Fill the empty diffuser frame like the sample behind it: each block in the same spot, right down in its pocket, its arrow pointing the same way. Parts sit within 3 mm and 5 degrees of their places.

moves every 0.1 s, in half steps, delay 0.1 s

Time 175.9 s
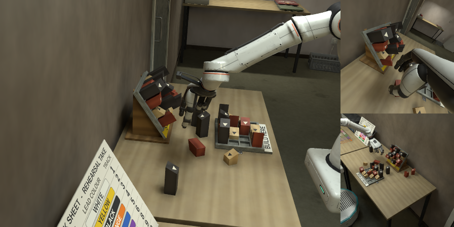C526 R524666580476597501500499600065t521523677i533610678m509610678r486557594l470555585e636556538

R520520501499538496500
R518518499499538496500
R517518501500536497500
R517520501499538499500
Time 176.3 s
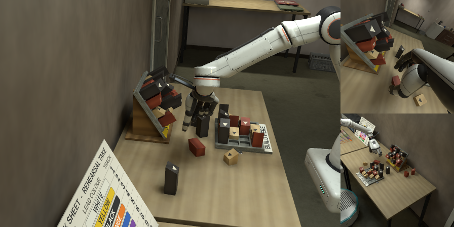C526 R528670580479597508532499595065t521523677i533610678m509610678r486557594l470555585e628559538

R518520502497538497500
R518522502497538497500
R518522502497536497500
R518522502499538499500
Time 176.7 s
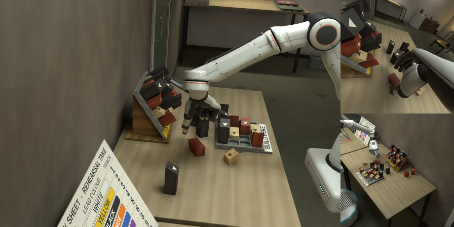C526 R531675581482598512555500584065t521523677i533610678m509610678r486557594l470555585e621564538

R517522503500538497500
R517524503497536497500
R515526502497536497500
R515526502499536499500
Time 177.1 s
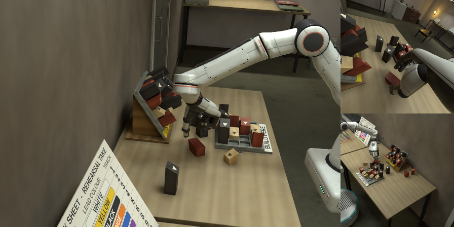C526 R535681582489598516578499562065t521523677i533610678m509610678r486557594l470555585e613570540

R515528502499534499500
R514526503497526500500
R510520502499516501500
R506510500500508500500
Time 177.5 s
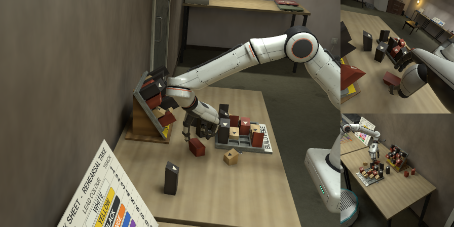C526 R538687582493598517590499543065t521523677i533610678m509610678r486557594l470555585e607576542

R503502500
hold
hold
hold
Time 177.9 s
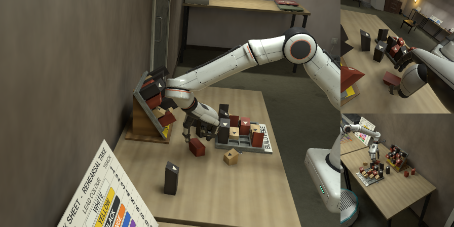C526 R539687582494598517591499541065t521523677i533610678m509610678r486557594l470555585e606578543

R501510501499498501500t500504500i500496501m500495500
R500522503497498503500t500505500
R501534501i500495500m500495500
R501540501t500504500i500494500m500495500
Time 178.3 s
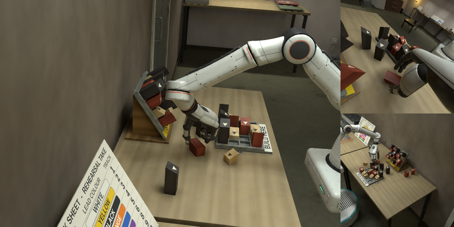C526 R538691582492598516591500542057t521527677i533606678m509606678r486557594l470555585e606578543

R503534500t500504500i500494500m500495500
R503522500i500495500m500495500
Rt500504500i500494500m500495500
R503500500t500504500i500494500m500495500
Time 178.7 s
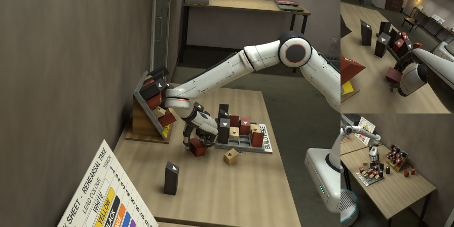C526 R538698582492598516591500542047t522531677i533599678m509600678r486557594l470555585e604581543

Rt500504500i500494500m500495500
Rt500504500i500494500m500495500
Rt500504500i500494500m500495500
Rt500501500i500498500m500499500
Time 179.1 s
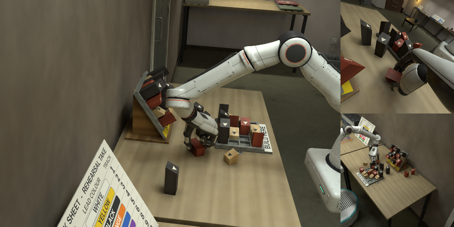C526 R539698582492598516591500542038t522534677i534593679m509594678r486557594l470555585e604581543

Rt501514497i499493498m500494498r500501498l501501498
R500500500t502529492i498487495m500488494r500500496l501501496
R500496500t503538487i497482493m499483492r500500496
R503478500r500500496l501501496
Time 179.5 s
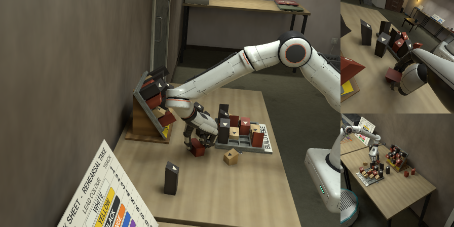C526 R538698582492598516591500542034t522536676i534591678m509592678r486557591l470556582e604581543

R503454500t503537488i498481494m499483493r500500496l501501496
R499432501500496500500i498480494r500500496
R490424501500492500500r500501496l500501497
R477438499500482500500r500501496l500500497
